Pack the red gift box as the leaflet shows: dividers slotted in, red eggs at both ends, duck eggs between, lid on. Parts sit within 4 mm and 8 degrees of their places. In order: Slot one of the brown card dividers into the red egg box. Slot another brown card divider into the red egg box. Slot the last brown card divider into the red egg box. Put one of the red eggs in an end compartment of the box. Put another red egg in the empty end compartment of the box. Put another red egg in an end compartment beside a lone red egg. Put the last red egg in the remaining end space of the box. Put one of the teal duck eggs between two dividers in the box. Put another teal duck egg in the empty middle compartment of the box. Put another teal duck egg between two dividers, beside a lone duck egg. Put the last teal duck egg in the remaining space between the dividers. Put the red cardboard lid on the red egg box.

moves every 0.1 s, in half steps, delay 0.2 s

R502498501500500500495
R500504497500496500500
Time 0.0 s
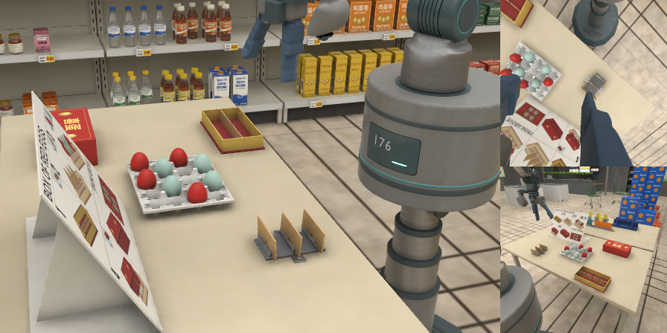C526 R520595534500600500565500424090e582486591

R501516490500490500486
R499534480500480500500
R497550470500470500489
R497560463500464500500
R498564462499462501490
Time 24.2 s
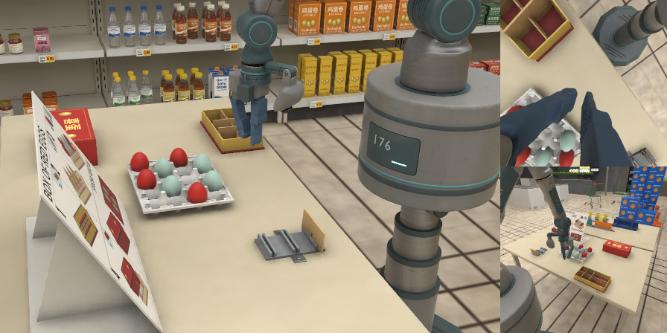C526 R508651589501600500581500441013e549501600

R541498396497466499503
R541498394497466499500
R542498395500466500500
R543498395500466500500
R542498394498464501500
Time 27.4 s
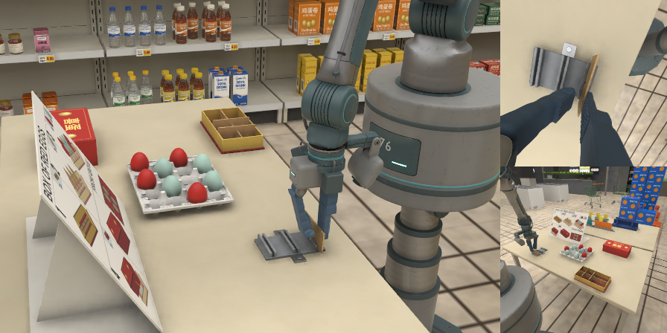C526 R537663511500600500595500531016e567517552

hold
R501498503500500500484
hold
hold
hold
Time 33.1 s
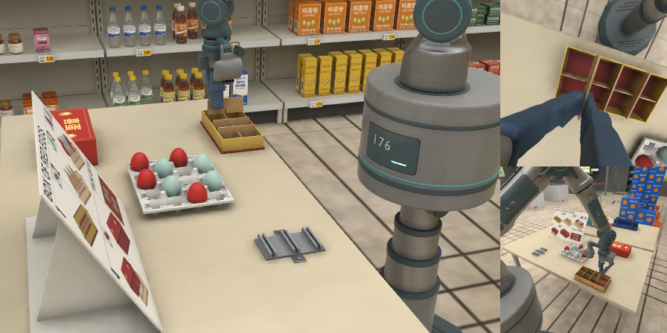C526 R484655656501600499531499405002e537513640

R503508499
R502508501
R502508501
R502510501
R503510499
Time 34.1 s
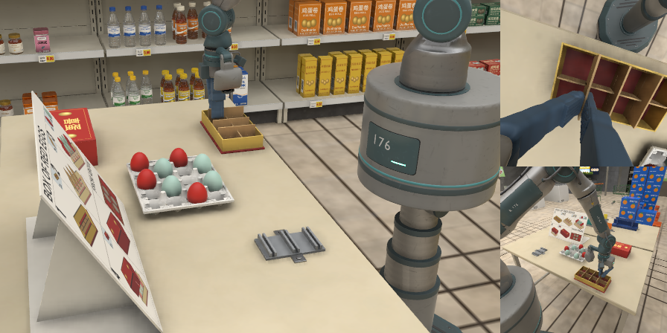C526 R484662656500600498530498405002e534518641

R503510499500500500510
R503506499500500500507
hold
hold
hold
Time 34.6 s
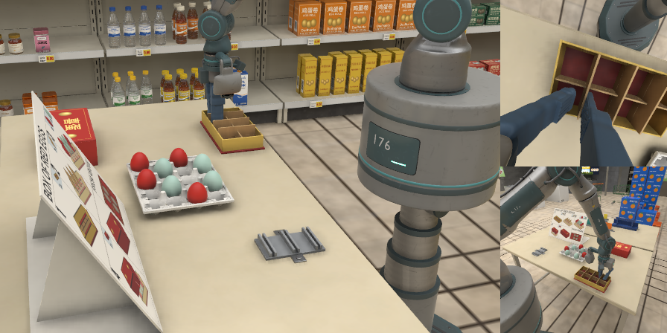C526 R484665656500600498530498405016e533520642

hold
hold
hold
hold
hold
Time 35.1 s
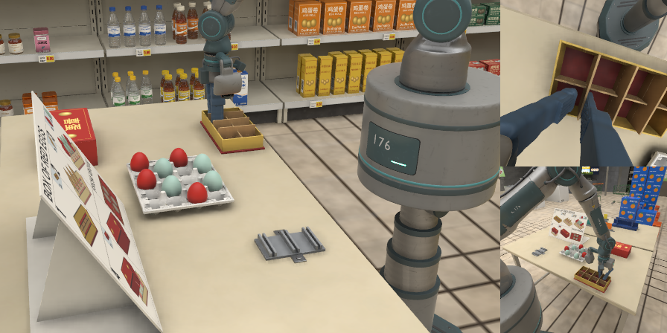C526 R484665656500600498530498405013e533520642

hold
hold
R503476499
R503454497500498500503
R501440492500490500503
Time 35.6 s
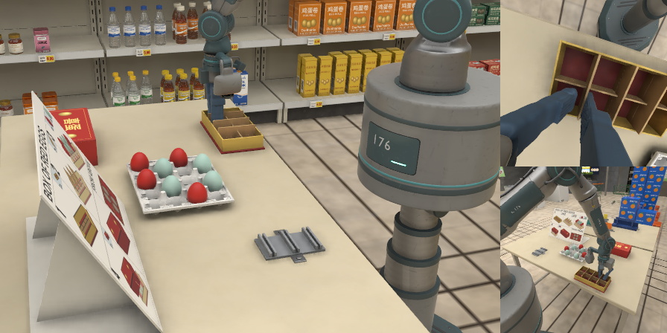C526 R484665656500600498530498405013e533519642

R499446483499480497505
R495462471499470497500
R494476461499464497503
R491486449499460497500
R489488441497460496503
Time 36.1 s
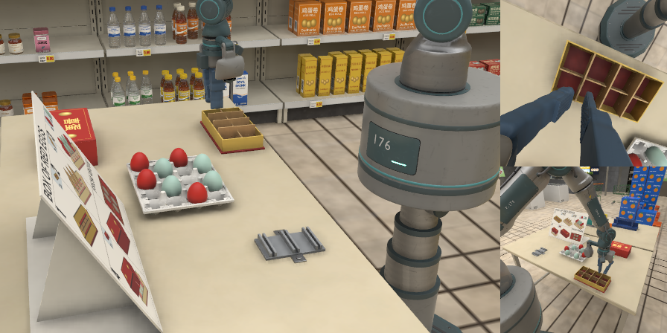C526 R483653652501600498542498409018e538513638

R488492427498460496500
R485494421497460498504
R485496426498460499500
R486498435499460499503
R489498441497460497500
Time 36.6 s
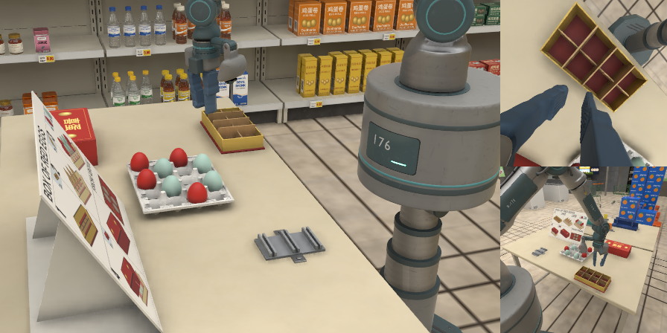C526 R479651636505600498571495430028e536513629

R489498441498460497503
R490496443498460497500
R490496442499460498503
R490496441497460499500
R489498440497460499503
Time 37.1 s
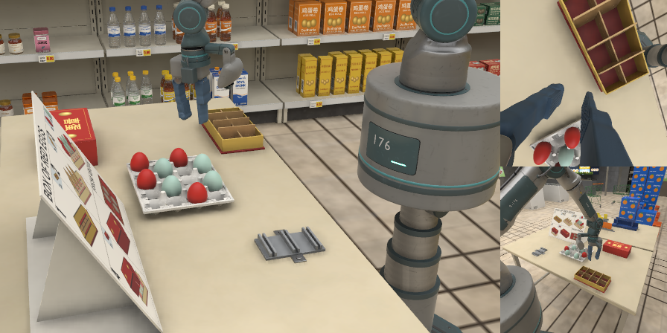C526 R476651620508600499591492459034e533515619

R487498439497462497500
R488498437497462496503
R488500435498460498500
R488504437498460498503
R491508448498460498500
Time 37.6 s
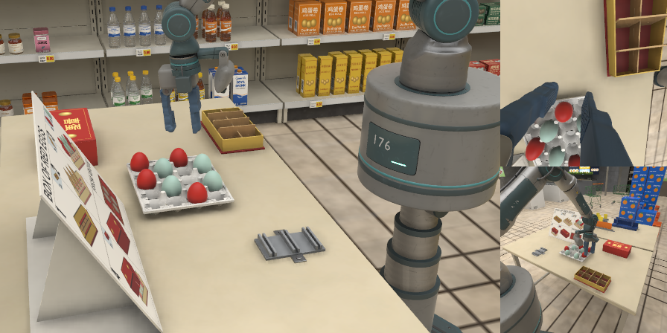C526 R472651605511599501599489493043e531518610

R493510463498462498500
R499512482498470498500
R502510492498480500500
R501504498500490500500
R503498499500496500500
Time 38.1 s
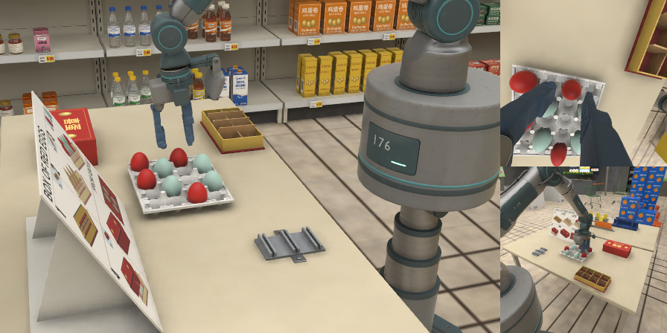C526 R469654593513599504596487526046e529523603

hold
hold
R503512503
R505524504
R503532503
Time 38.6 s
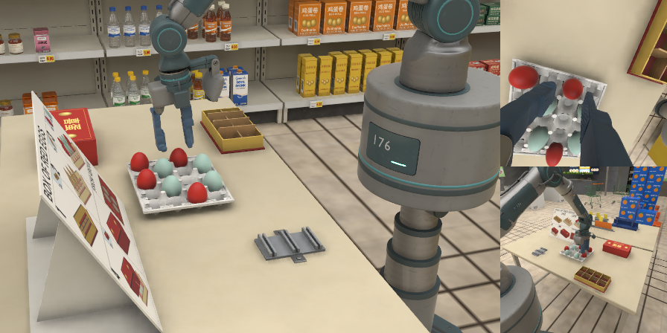C526 R469655593513599504594487531046e528524602

R502524501
R500514500
hold
hold
R504496499499500502485
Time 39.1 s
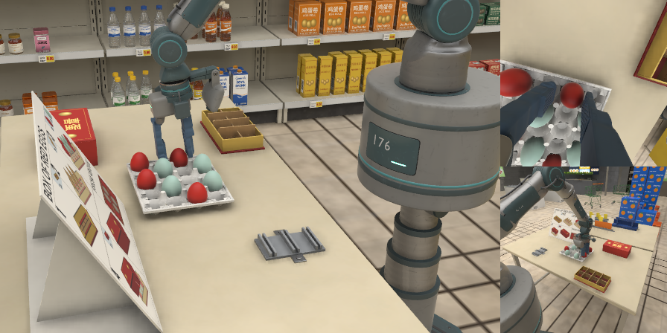C526 R469661594513599504594487531046e526528602

hold
hold
hold
hold
hold
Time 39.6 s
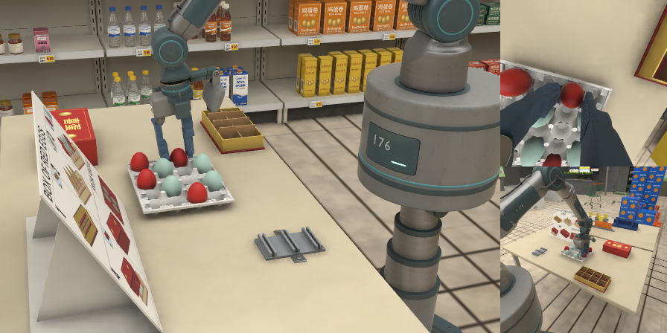C526 R469661593512599504594488531035e526527602

R502498501500500500495
hold
hold
R502476501
R503452503
R511424518
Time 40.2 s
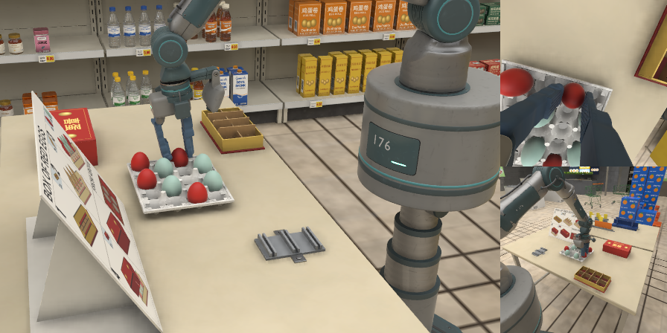C526 R469661594512599504594487531034e526527602

R519416538
R518442535
hold
hold
hold
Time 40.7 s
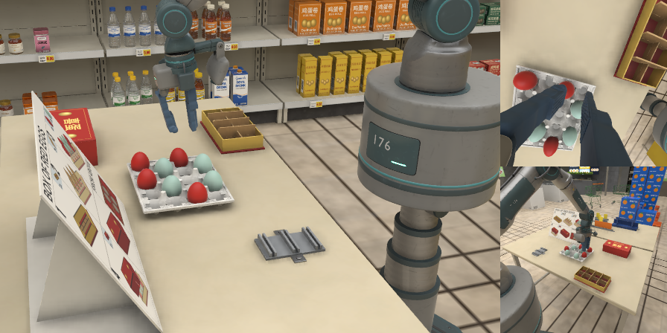C526 R471646599511599503594488531030e533516607

hold
R495504484500500494513
R486512468503500486516
R484524467502500482500
R490526480502500482500
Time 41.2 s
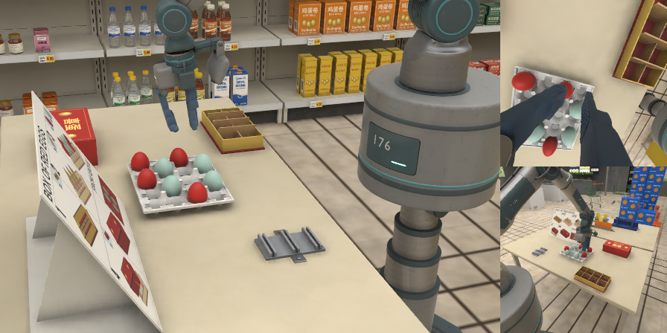C526 R471647598513599504594486531031e532518606

R501516492
R503504497
hold
hold
R504512499501500503500
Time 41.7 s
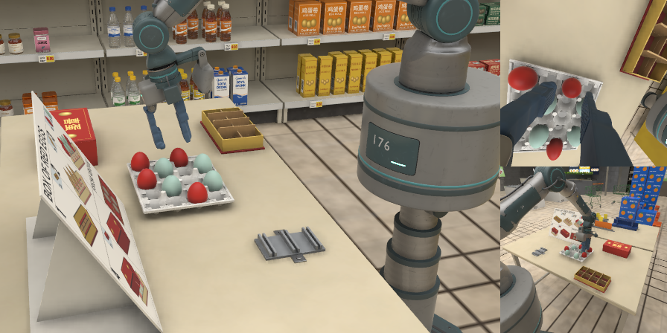C526 R468652593525597505592475531046e525528603

R506526500502500505500
R509534499504500508500
R508530501
R506526500501500504500
R502522501
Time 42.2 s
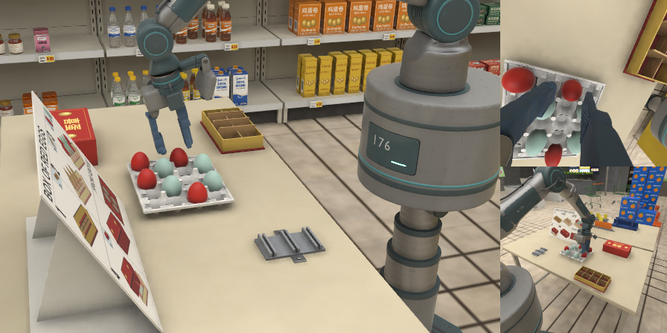C526 R469656593522597506593477530046e525529602

hold
hold
hold
R504498499500500500485
hold
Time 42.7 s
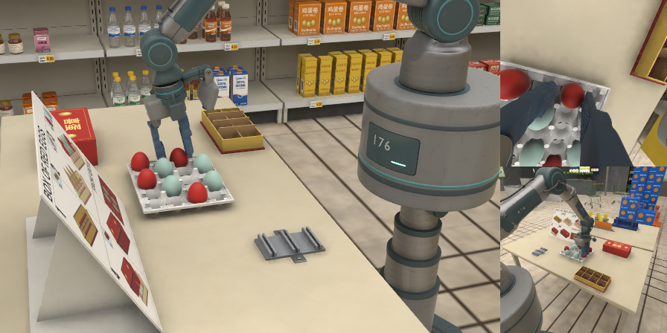C526 R469661593520598507593479530046e524531601

hold
hold
hold
hold
R502498501500500500493
hold
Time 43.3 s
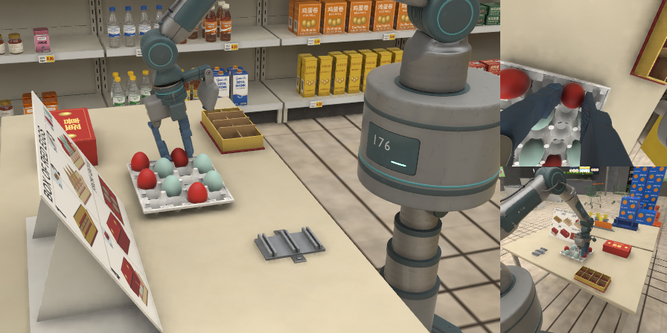C526 R469661593520598507593479530036e524531601

R502496501502500501504
hold
hold
hold
hold
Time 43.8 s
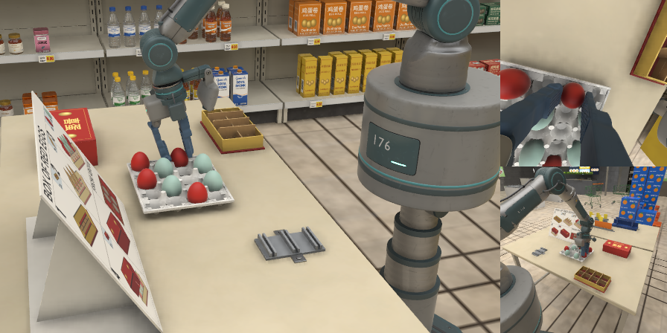C526 R469661593520598507593478530036e524532601

hold
R504476501
R505450504
R511422518
R520414541
R530430572497500501500
R538456593497500503500
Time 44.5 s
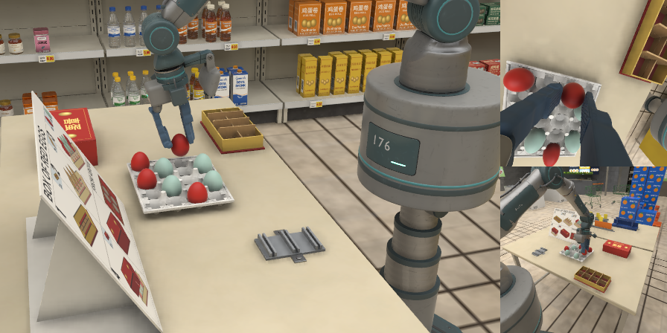C526 R470651596520598507593479530036e527526602

R544480606
R545490609501500503500
R546496607501500503500
R546496607
R545496608499500502500
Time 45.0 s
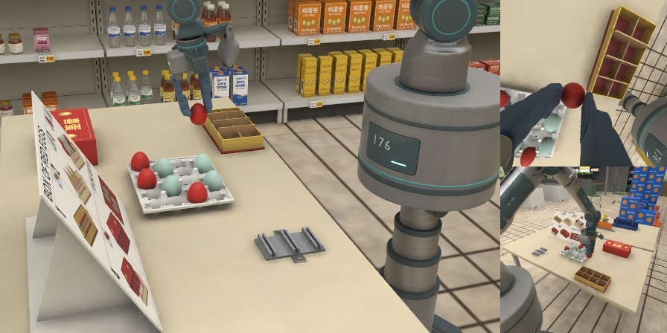C526 R480643620517598506594482530036e536512616

R543496610499500504500
R545498608
R546498608501500503500
R544502606501500503500
R542506601501500503500
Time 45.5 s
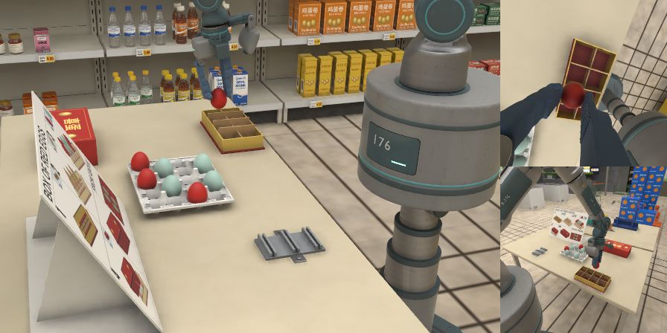C526 R491643648515599504594485531036e542507631

R531516576501500503500
R521524545501500503500
R509520518
hold
hold
